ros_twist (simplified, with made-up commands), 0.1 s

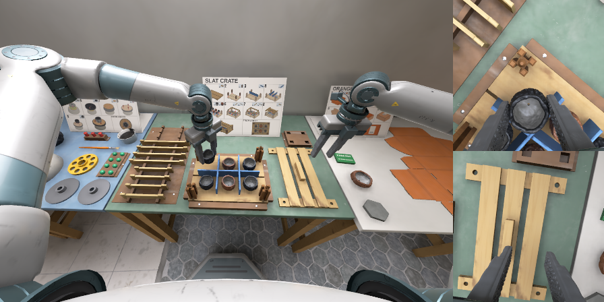R 511 -371 139, 0 0 -100, -3 -100 0, 50. L 531 76 99, 1 0 -100, 72 -70 0, 56. Base. Head 0 49. Camera 134 -2 587, 66 0 -75, 0 -100 0

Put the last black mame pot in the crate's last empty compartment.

right_twist: {linear: {x: 0.000, y: 0.000, z: 0.000}, angular: {x: 0.00, y: 0.00, z: 0.00}}
right_gripper: {position: 0.050}
left_twist: {linear: {x: 0.000, y: 0.005, z: -0.094}, angular: {x: 0.00, y: 0.00, z: 0.00}}
left_gripper: {position: 0.046}
cmd_vel: {linear: {x: 0.000, y: 0.000}, angular: {z: 0.00}}
head: {pan: 0.00, tilt: 0.00}
